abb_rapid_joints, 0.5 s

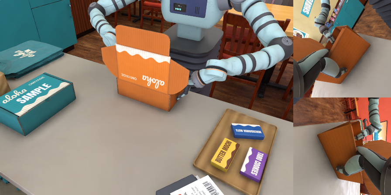R joints 52 55 -59 106 81 -43 -34, 501 -110 829, 46 4 -89, -3 100 3, 5, tips 12 31 104, 17 48 104, 3 48 105. L joints 48 54 -50 95 115 -56 -51, 498 134 831, 21 -18 -96, 4 98 -18, 3, tips 12 -35 102, 13 -50 104, 3 -51 104. Torso joints 232. Base. Camera 1192 371 1373, -70 -38 -60, -48 87 1
T_ROB_R: MoveAbsJ [51.6,55.3,-58.6,106.0,80.8,-43.3,-34.0], vmax, fine, tool0;
T_ROB_R: g_MoveTo 4.7;
T_ROB_R: Set_thumb [12.4,31.0,103.6];
T_ROB_R: Set_index [17.2,48.3,104.4];
T_ROB_R: Set_middle [3.2,48.4,104.7];
T_ROB_L: MoveAbsJ [48.3,54.0,-49.6,94.8,115.1,-56.1,-51.3], vmax, fine, tool0;
T_ROB_L: g_MoveTo 2.9;
T_ROB_L: Set_thumb [11.5,-34.9,102.1];
T_ROB_L: Set_index [13.3,-49.9,103.9];
T_ROB_L: Set_middle [3.4,-50.8,104.4];
Set_torso [231.9];
Set_base [0.0,0.0,0.0];

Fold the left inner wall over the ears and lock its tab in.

T_ROB_R: MoveAbsJ [51.2,55.0,-58.7,105.7,80.0,-43.0,-34.3], vmax, fine, tool0;
T_ROB_R: g_MoveTo 0.2;
T_ROB_R: Set_thumb [12.6,43.0,99.3];
T_ROB_R: Set_index [16.8,42.0,102.3];
T_ROB_R: Set_middle [3.7,44.8,102.8];
T_ROB_L: MoveAbsJ [47.2,54.3,-48.9,95.2,115.6,-54.5,-53.9], vmax, fine, tool0;
T_ROB_L: g_MoveTo 0.5;
T_ROB_L: Set_thumb [17.0,-58.0,89.2];
T_ROB_L: Set_index [17.3,-35.9,97.9];
T_ROB_L: Set_middle [4.1,-43.2,100.4];
